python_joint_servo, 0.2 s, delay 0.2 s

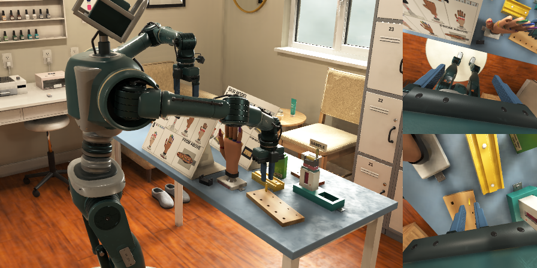R joints 83 17 -113 56 98 -66 -53, 577 -152 76, 1 -1 -100, 100 3 1, 20. L joints 112 30 -90 118 -68 91 -79, 336 65 356, 0 0 -100, 21 -98 0, 110. Torso joints 494. Base. Camera -262 -1443 806, 38 86 -35, 92 -40 1
right.servo_j([1.449, 0.302, -1.973, 0.979, 1.711, -1.146, -0.924])
right.gripper.move(0.020)
left.servo_j([1.951, 0.515, -1.570, 2.057, -1.188, 1.582, -1.383])
left.gripper.move(0.110)
torso.move(0.494)
base.move(0.000, 0.000, 0.000)

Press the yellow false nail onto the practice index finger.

right.servo_j([1.417, 0.284, -1.982, 0.944, 1.708, -1.120, -0.933])
